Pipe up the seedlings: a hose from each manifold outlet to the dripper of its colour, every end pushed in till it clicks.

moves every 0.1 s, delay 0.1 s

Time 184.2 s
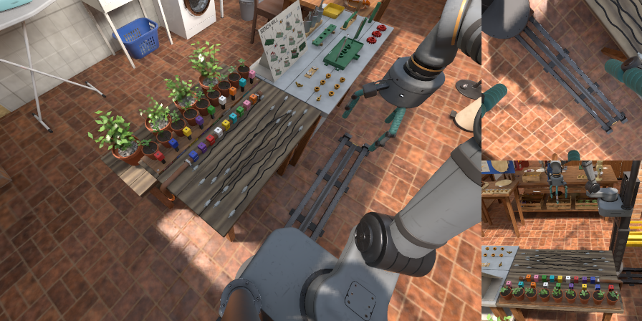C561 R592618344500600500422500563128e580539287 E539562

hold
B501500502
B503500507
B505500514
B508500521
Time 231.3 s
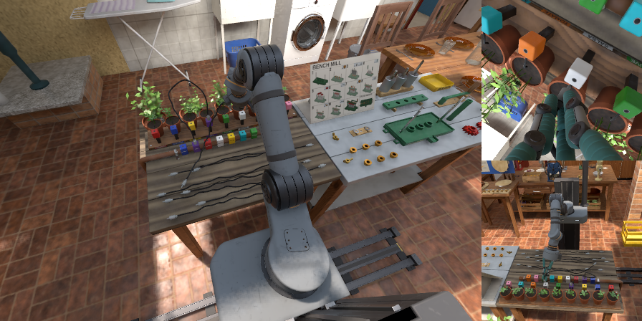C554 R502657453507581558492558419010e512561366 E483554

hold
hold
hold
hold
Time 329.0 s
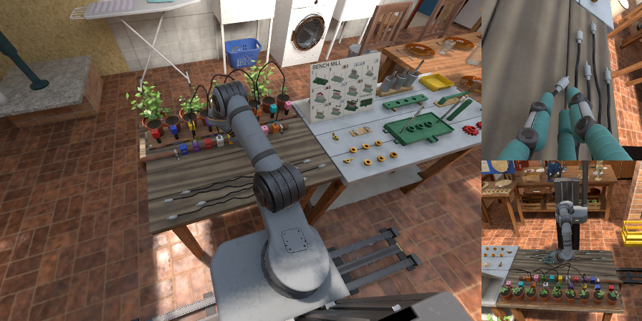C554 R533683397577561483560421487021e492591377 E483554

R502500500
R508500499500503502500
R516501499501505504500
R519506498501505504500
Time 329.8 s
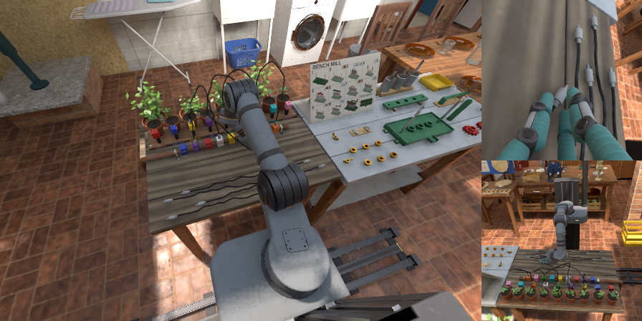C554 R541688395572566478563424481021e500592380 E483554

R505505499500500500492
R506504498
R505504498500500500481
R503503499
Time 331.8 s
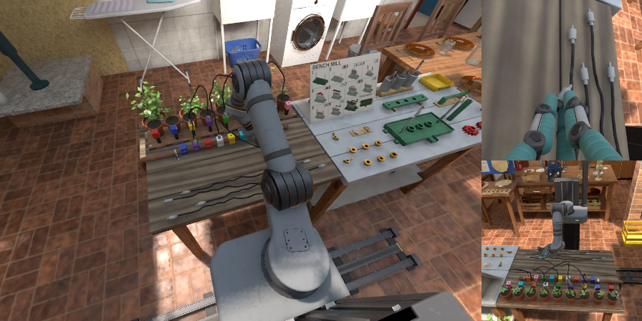C554 R540675395557582490572445458010e510564368 E483554

R474479504520510516500
R471484505521510516500
R471488506521510516500
R471491507520509516500
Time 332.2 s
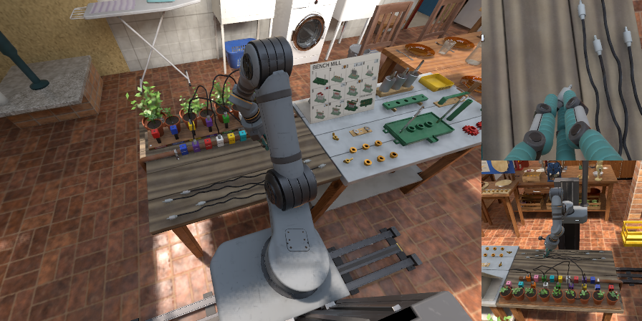C554 R528667397536593511573479435010e515550354 E483554

R472494507519509516500e510488478
R473496507519509515500e512494482
R472498508517510516500e511499487
R470499509515513518500e509503490
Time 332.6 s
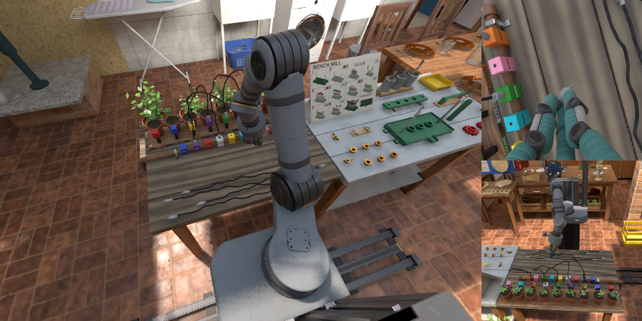C554 R516664400519592535564516425010e519547346 E483554

R468500511514515519500
R467501514513516520500
R467502519512516521500
R468504524511516521500
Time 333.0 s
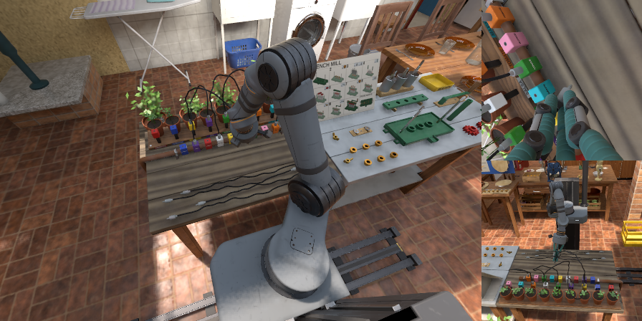C554 R502664406504586551539546420010e521553343 E483554

R471506529510515519500
R475507533509512515500
R481506532506507510500
R488505528
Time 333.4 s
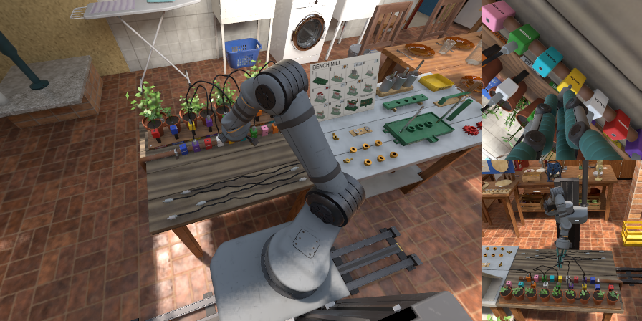C554 R490667418495578562510562423010e519563346 E483554

R495503519
hold
R500499502
hold
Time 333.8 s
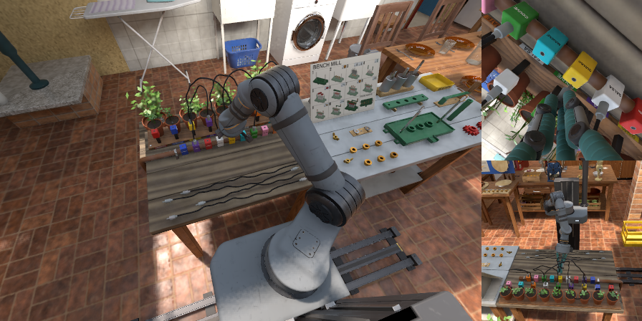C554 R488668424493577563508564423010e518565349 E483554

hold
hold
hold
hold
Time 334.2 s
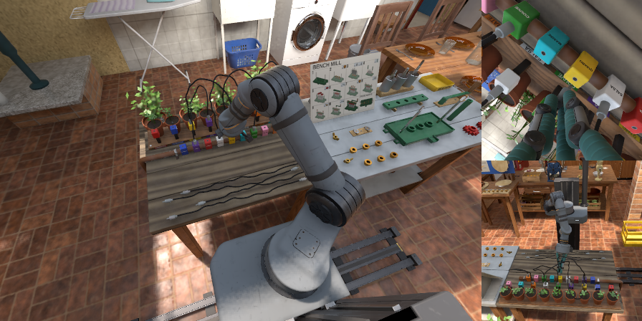C554 R488668424494577563508564423010e518565349 E483554

hold
hold
hold
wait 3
R501506499
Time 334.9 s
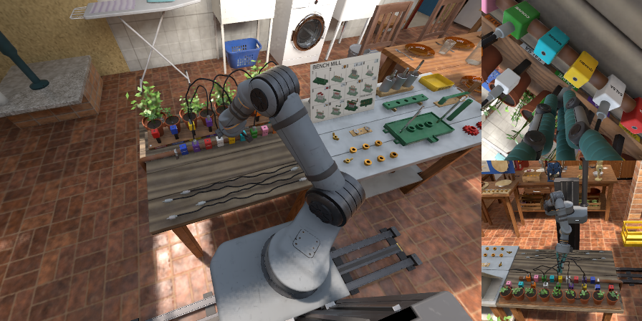C554 R488668424494577563508564423010e518565349 E483554

R501511498
R499510500
R499507502
R499506502
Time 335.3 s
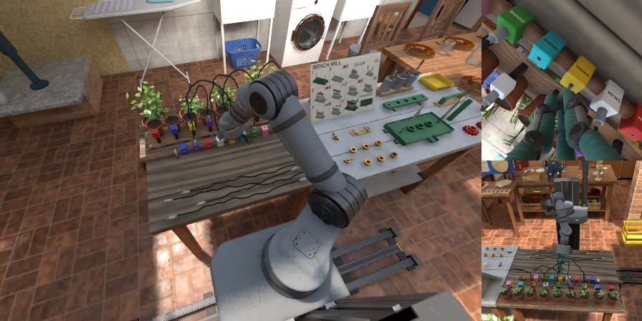C554 R488672424494577563508564423010e517569350 E483554

R500505500
R500504499
hold
hold
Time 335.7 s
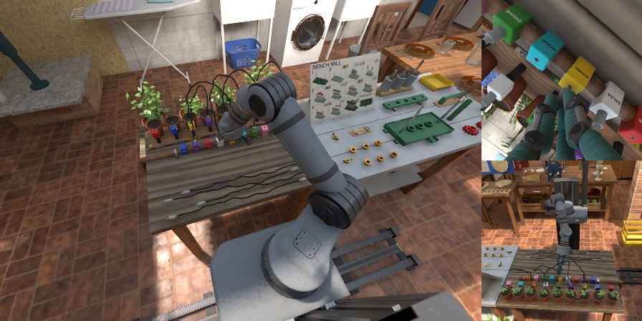C554 R488673424493576564508565424010e517570350 E483554

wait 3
R501507499
R501511499
R501514498
R501516498498500499500
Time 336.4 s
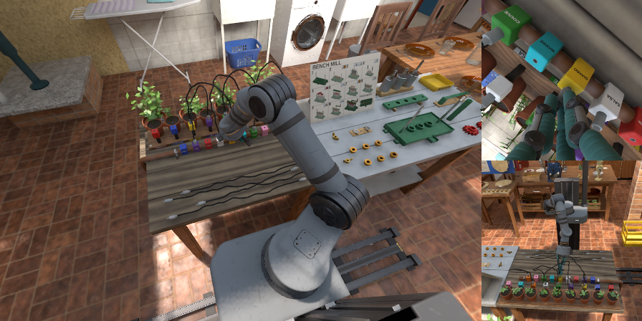C554 R488673425493576565507565425010e517572350 E483554

R502519498
R502522498
R502523498
R502526497
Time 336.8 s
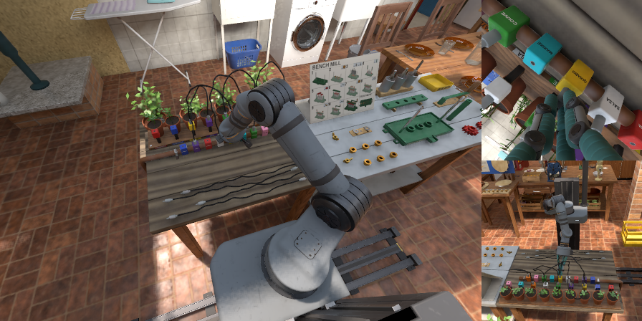C553 R488675425493574566507567426010e516574351 E483554

R502527497
R502525497
R502515498
R501504499
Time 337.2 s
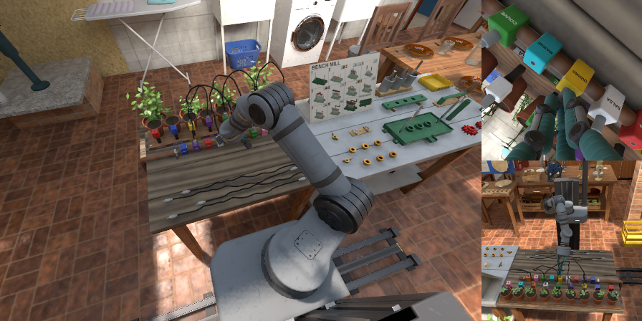C553 R487675426493573568506568427010e516574351 E483554

R501502499
R501502499
hold
hold
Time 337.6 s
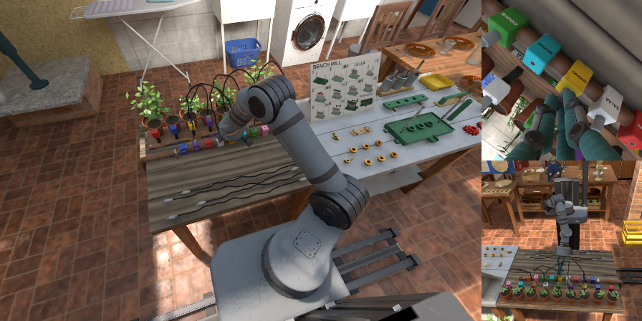C554 R488674424494577564508564424010e517571350 E483554

hold
hold
R501502499500500500517
R500500499
R500499500
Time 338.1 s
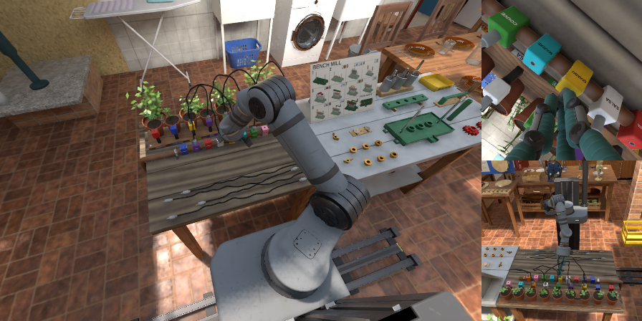C554 R488675424494577564508564424015e517571350 E483554

R500498501
R500496498
R501489490
R502480482499500499500
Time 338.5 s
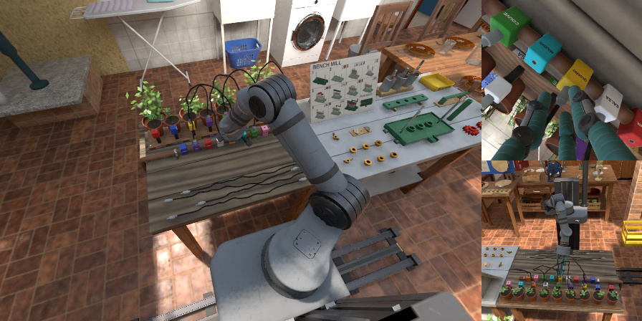C554 R488672422494577564508564424027e517569348 E483554

R505469474499499497500
R507461468498496494500
R514460466496491486500
R521463467494486479500
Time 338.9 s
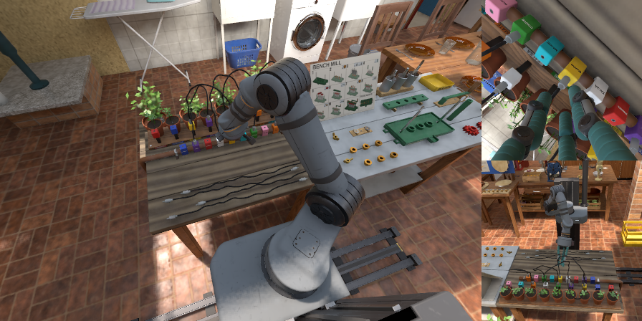C554 R492657410497579561520561423027e521552339 E483554

R528472470493484476500
R534480474493484476494
R539486478493484475500
R541491483493484475500
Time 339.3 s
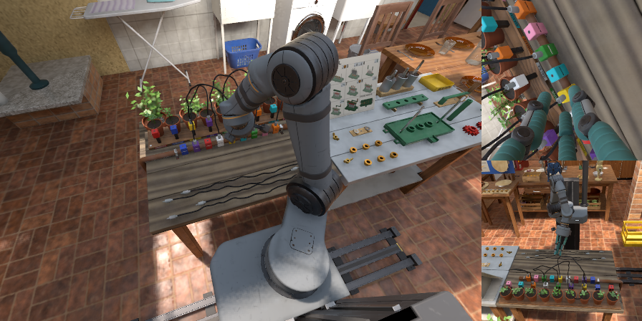C554 R505647398511583555556540428023e526541330 E483554

R541496487492484475500
R542499489490484476500
R541502491487486477500
R541504492484488478500
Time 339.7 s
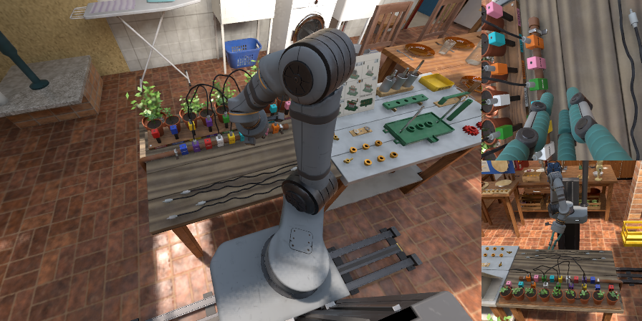C554 R523646393528584547580506441021e528540329 E483554

R539507494482489479500
R538510494482489479500
R538513495482489479500
R537516496482488479500
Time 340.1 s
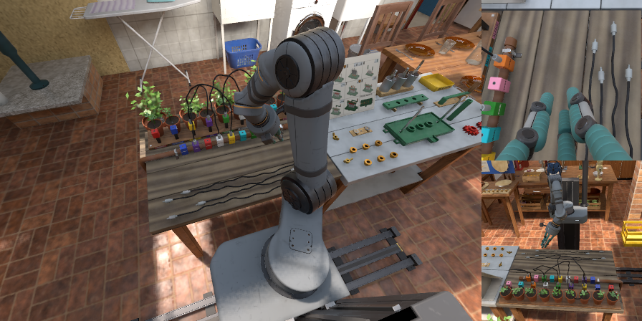C554 R538649390545584532585472456021e527542334 E483554

R535521497482488479500
R534526497483488479500
R531531499483488479500
R528537500483488479500
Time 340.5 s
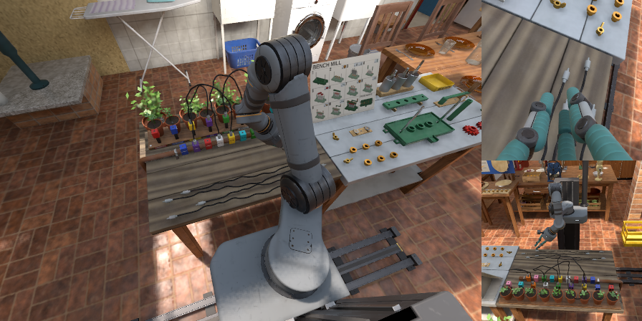C554 R555661389567572519574434486021e517554354 E483554

R523542500484489481500
R518543501486490484500
R512539502491494490500
R507531501497497496500
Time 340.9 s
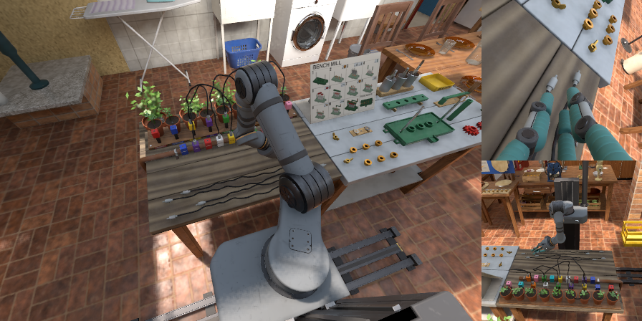C554 R563678389581557514556418510021e508577371 E483554

R503518500
R500506500
hold
hold
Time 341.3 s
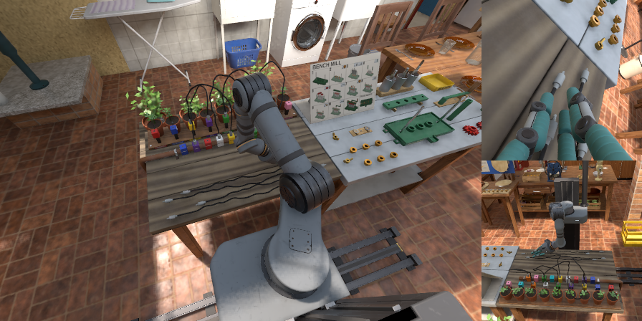C554 R564683389581557516556418511021e507582373 E483554

R509500504500502501500
R518502508500503502500
R522507509500503502500
R518512507500502501500
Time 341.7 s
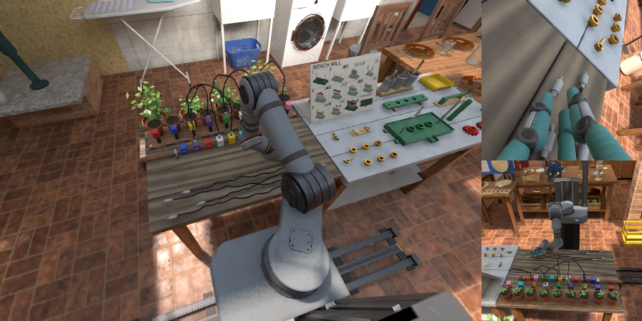C554 R570684392580559513558419509021e514582375 E483554

R511513504
R505512502500500500500
R503508501
R503505501500500500492
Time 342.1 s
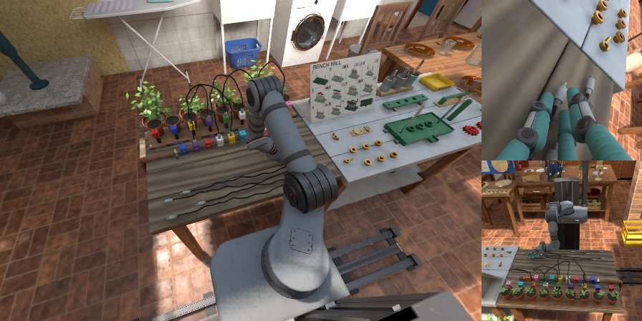C554 R573689393580559512558419509021e517587377 E483554

R503504501
R503504501500500500480
R503503501
hold
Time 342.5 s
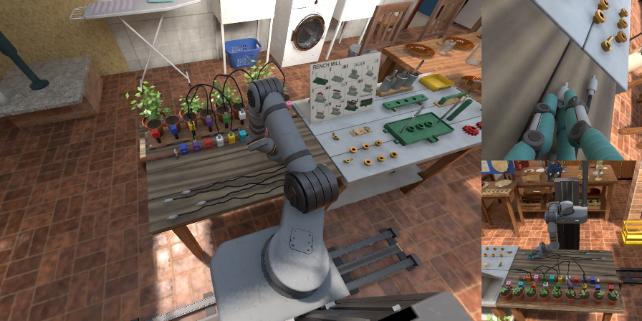C554 R574690394580558512558419508011e518589378 E483554

hold
R502502501
hold
hold
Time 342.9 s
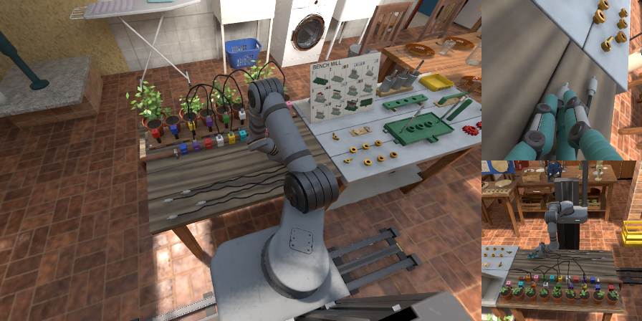C554 R575690394580558512558419508010e518589378 E483554

hold
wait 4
R501488502503504505500
R500473504506508509500
R498465506509513515500
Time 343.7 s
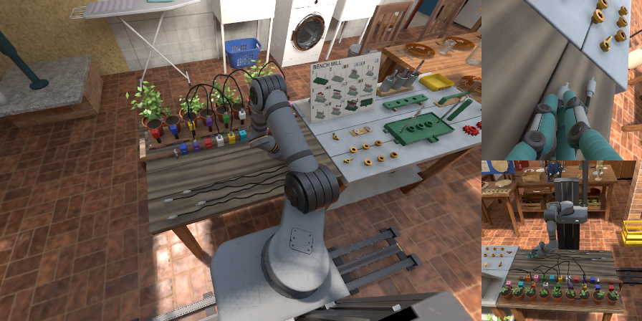C554 R575685394577563510563423501010e522580375 E483554

R495465509511516518500
R494469514513518519500
R493473517513519520500
R492477518513518520500
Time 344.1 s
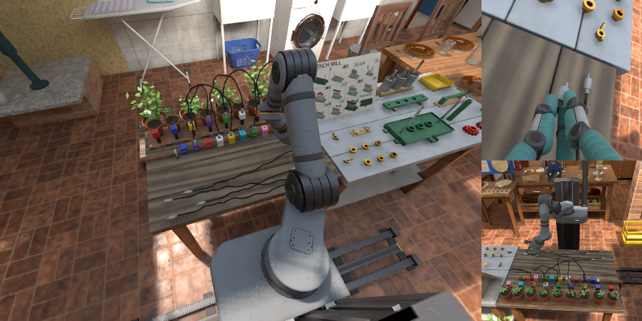C554 R572671400558581506579446471010e534561366 E483554

R491480520513518520500
R490483521513518520500
R490485522513518520500
R490486522514518520500e524492486
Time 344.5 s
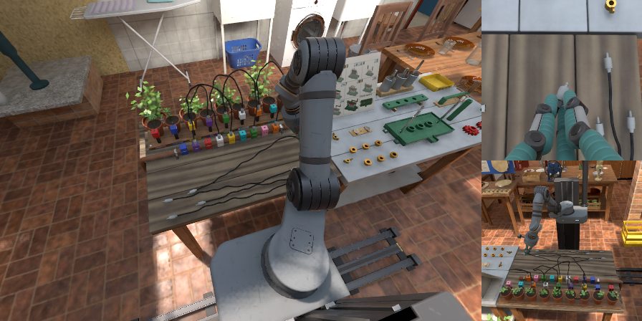C554 R568663408534593510578478442010e544553358 E483554

R489488522514518521500
R488489523514518521500
R487491524513518521500
R486492525513518521500
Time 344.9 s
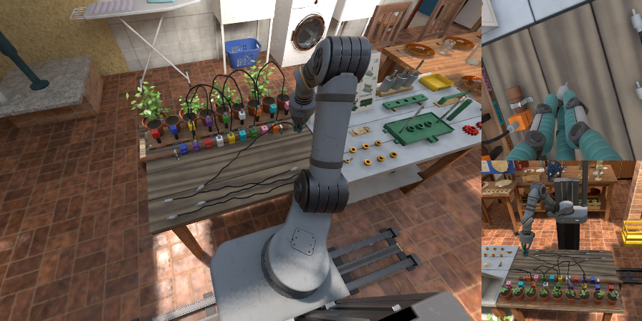C554 R563658418510597524560513421010e552551354 E483554

R486493526513518521500
R487493527514518521500
R486495529514518521500
R485497532514518520500
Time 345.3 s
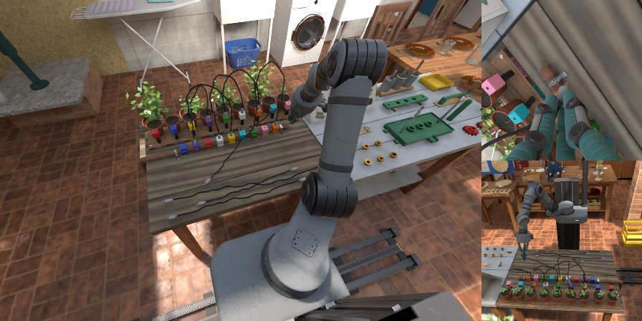C554 R557655430491590543529543415010e559553352 E483554

R485500536513517519500
R483502544509512515500
R481504551506507509500
R479506552503503504500
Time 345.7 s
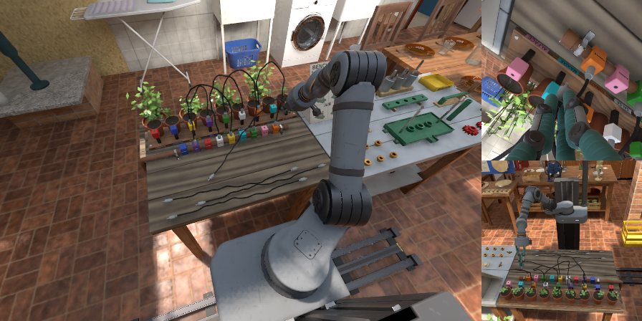C554 R551655449482580557503558419010e561562359 E483554

R480506547
R484504536
R488503526
R493502514
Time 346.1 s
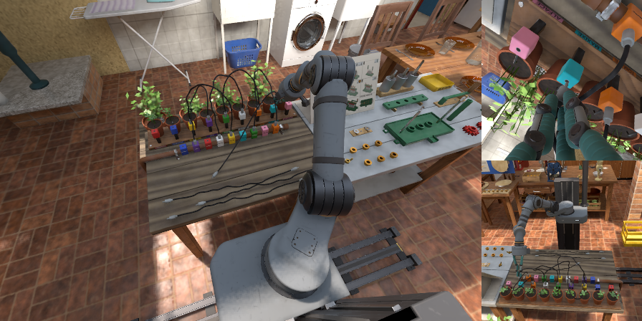C554 R545657465482580558501559419010e555570371 E483554

hold
hold
hold
hold
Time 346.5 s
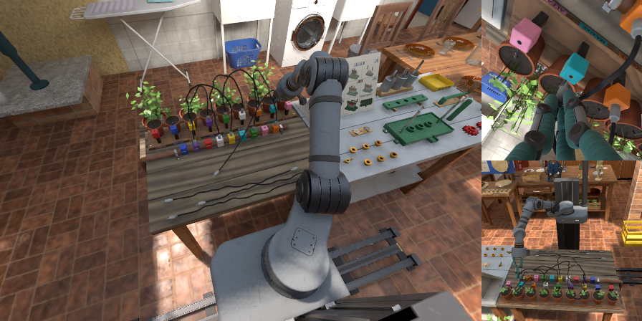C554 R544657466482579558501559419010e554570371 E483554

hold
R499501501
R498500501
hold
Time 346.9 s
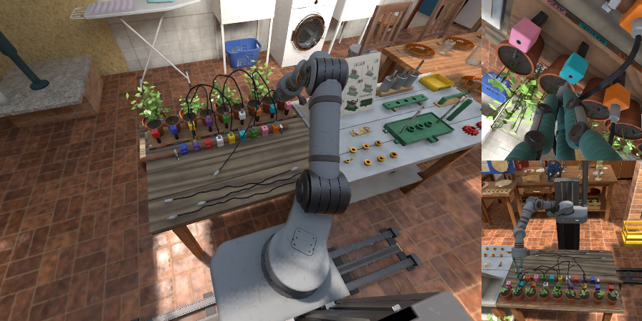C554 R544657466482579558501559419010e554571372 E483554

hold
hold
hold
R502505498
R503510497
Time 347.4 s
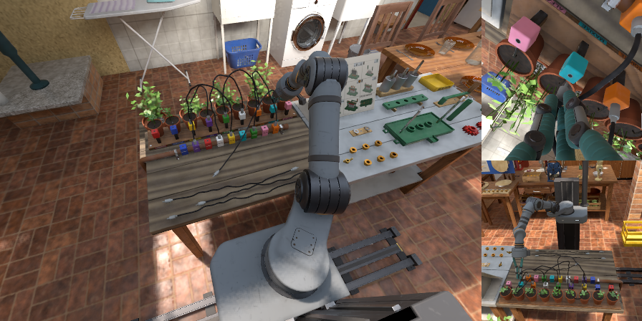C554 R543657466482579558501559419010e554571372 E483554

R501510499
R499507502
R498506502
R500506500
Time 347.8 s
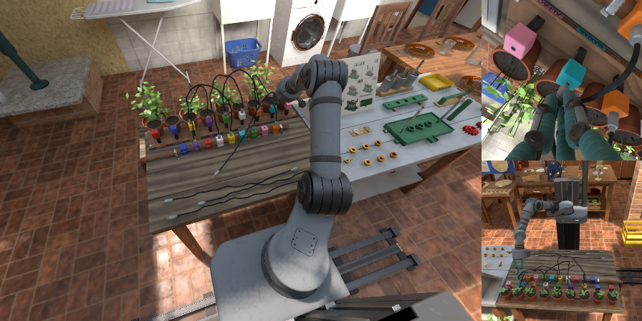C554 R544661466482579558501559419010e554573372 E483554

hold
hold
R500504499
hold
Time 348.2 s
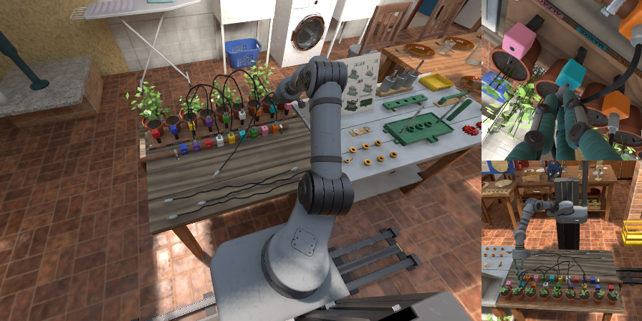C554 R544661466482579559501560420010e555573373 E483554

R500505499
R500509498
R500513498
R500517498
R500520497
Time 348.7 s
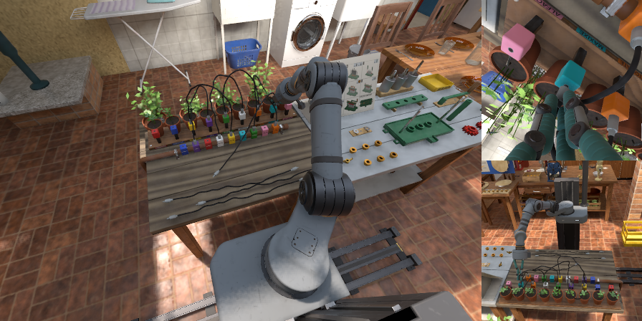C554 R544662467482578560501561421010e555574373 E483554

R500524497
R500527497
R500525497
R500523496
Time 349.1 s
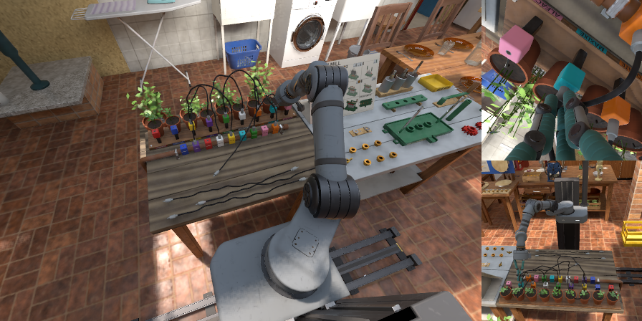C553 R544664468482577562501563422010e556576373 E483554

R500514497
R500504498
R500502499
hold
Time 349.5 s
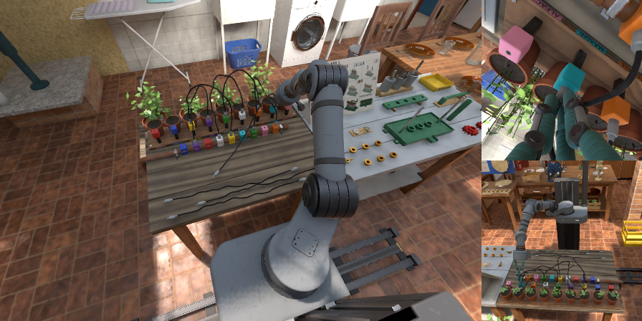C554 R544663466482579559501560420010e555574372 E483554

hold
R500501499499500500517
R500499499
R500498499
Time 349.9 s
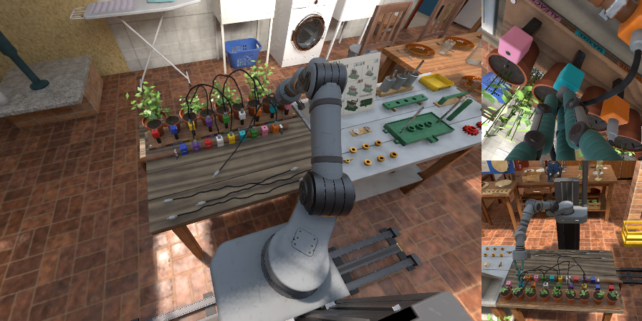C554 R544663466482579558501559420012e555574373 E483554

R501496498
R503488492
R505478485
R508467476
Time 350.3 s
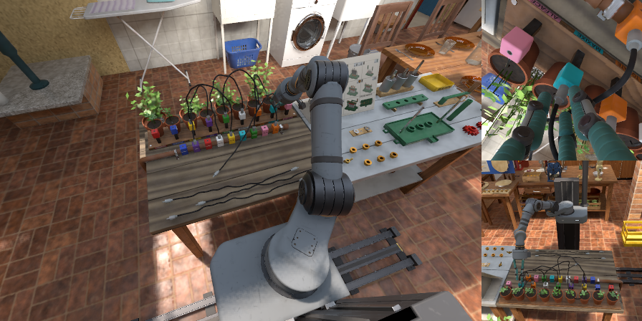C554 R545660463482580558501559419027e556569369 E483554

R510459469
R512453463
R511454459
R507465451498500501500
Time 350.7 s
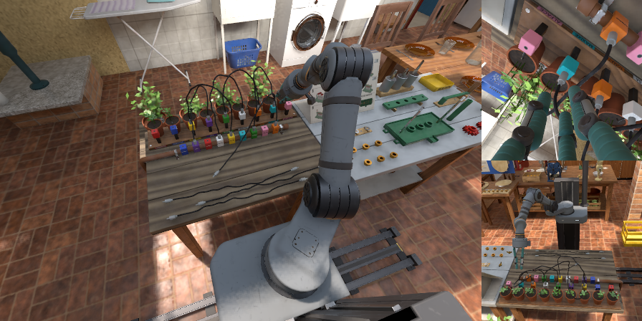C554 R549641450482579559501560420027e559553352 E483554

R499478444496501502494
R480493445489503507500
R460504452481506512500e480487488
R450511461476508514500
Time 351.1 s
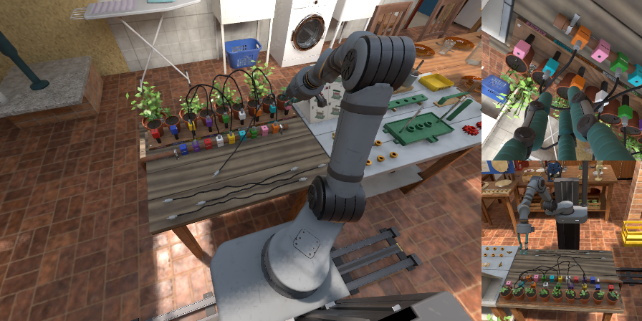C554 R545633428478583551494551414021e555543338 E483554

R447513466474509514500
R451514468473508512500
R453514471472507509500
R453516475471506506500
